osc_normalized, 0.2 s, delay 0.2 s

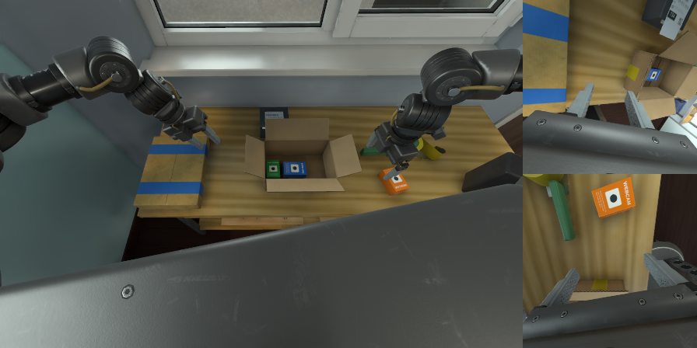R 359 -438 162, 1 -9 -100, -100 0 -1, 110. L 506 79 190, -7 -42 -91, -16 -89 42, 54. Base. Camera 113 -13 691, 45 -9 -89, -19 -98 0

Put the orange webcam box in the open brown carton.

[-0.070, -0.214, -0.144, -0.058, 0.018, 0.037, -1.00, 0.000, 0.000, 0.000, 0.000, 0.000, 0.000, 0.02, 0.000, 0.000, 0.000]
